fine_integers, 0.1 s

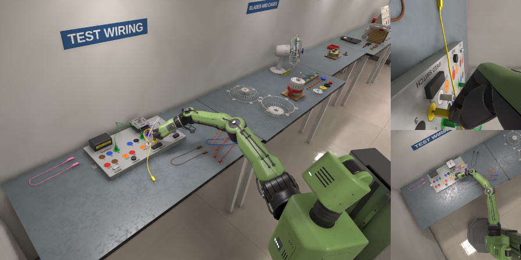R 438 -752 72, 56 -52 -64, 71 70 6, 0, tips 14 42 124, 17 51 125, 7 43 69, -10 41 61. Base. Camera 546 339 957, -23 -76 -61, -97 22 9
43757,-75177,7161,9216,21022,-3471,0,1378,4196,12374,1669,5083,12526,663,4340,6902,-970,4137,6127,0,0,0

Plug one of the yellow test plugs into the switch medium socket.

43591,-75198,6853,9229,21080,-3418,0,1578,4596,12174,1769,4583,12326,663,4347,6986,-970,4135,6221,-8,0,0
